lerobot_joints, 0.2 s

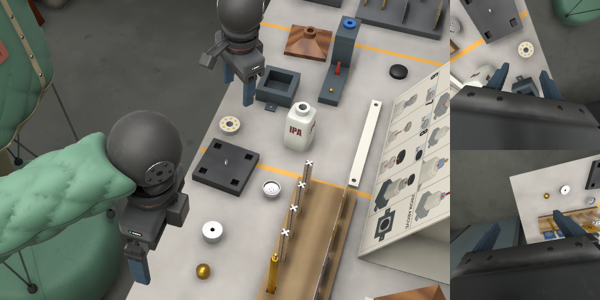R joints 133 64 -114 113 -68 98 -134, 651 -386 1070, 0 0 -100, 0 100 0, 110. L joints 106 40 -97 121 -78 86 -52, 628 79 910, 0 0 -100, -76 65 0, 64. Torso joints 483. Camera 886 -810 1873, -19 59 -78, 95 31 0
{"right_j1.pos": 133.1, "right_j2.pos": 64.3, "right_j3.pos": -113.6, "right_j4.pos": 112.5, "right_j5.pos": -67.9, "right_j6.pos": 97.6, "right_j7.pos": -134.1, "right_grip.pos": 100, "left_j1.pos": 105.8, "left_j2.pos": 40.2, "left_j3.pos": -97.3, "left_j4.pos": 120.7, "left_j5.pos": -78.4, "left_j6.pos": 86.4, "left_j7.pos": -51.5, "left_grip.pos": 58, "t1.pos": 482.6}

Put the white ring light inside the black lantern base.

{"right_j1.pos": 133.1, "right_j2.pos": 64.3, "right_j3.pos": -113.6, "right_j4.pos": 112.5, "right_j5.pos": -67.9, "right_j6.pos": 97.6, "right_j7.pos": -134.1, "right_grip.pos": 100, "left_j1.pos": 104.2, "left_j2.pos": 39.0, "left_j3.pos": -99.0, "left_j4.pos": 121.8, "left_j5.pos": -80.8, "left_j6.pos": 84.2, "left_j7.pos": -41.9, "left_grip.pos": 58, "t1.pos": 482.2}
